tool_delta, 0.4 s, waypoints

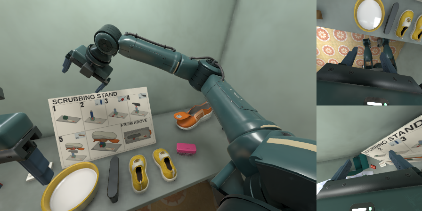R -284 138 420, -72 64 28, 69 71 15, 110. L -236 210 99, 0 100 1, 96 0 28, 66. Base. Head -35 31. Camera 483, 0 51 86, 100 0 0

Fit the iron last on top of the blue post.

R500500500 L548568623499538500484
